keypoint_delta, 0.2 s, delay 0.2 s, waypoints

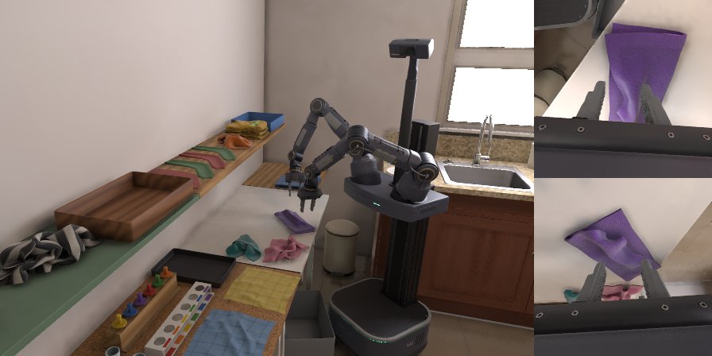R 171 815 2065, -2 83 -56, 100 -3 -7, 45. L 220 822 1873, -6 98 17, -94 0 -34, 45. Base. Camera 1670, 0 33 94, 100 -1 0

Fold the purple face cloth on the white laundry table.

R486528561523463449513465467 L466524547488492525488492527 B500499500
